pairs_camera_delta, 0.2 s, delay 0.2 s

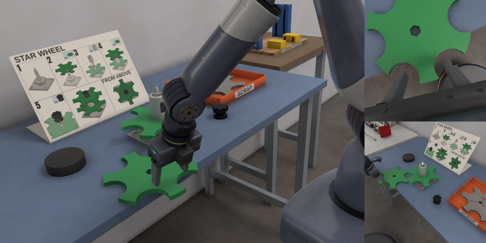R -28 121 830, -13 72 68, 80 -33 51, 72. Base. Camera 519, -9 -90 -43

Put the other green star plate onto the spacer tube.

position x=+1 y=+7 z=-2 rotation rx=+0.2 ry=-0.1 rz=+0.6 | base forward=+0 left=+0 turn_left=+0.0
